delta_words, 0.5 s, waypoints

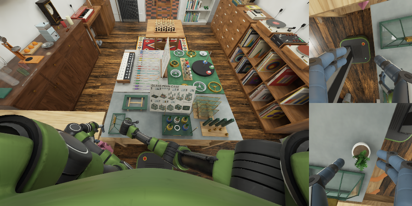R -207 896 272, 0 100 0, 26 0 -96, 64, tips 0 -41 145, 12 40 147, -12 39 146. L -397 771 177, 5 99 -14, 31 12 94, 55, tips 0 37 145, 12 -36 146, -12 -35 146. Base. Camera 986, 0 86 51, 100 0 0

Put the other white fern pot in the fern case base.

R down 45 tipaway 0 open 1t500500500 L right 0 open 1t500500500i500500500m500500500 B500500500
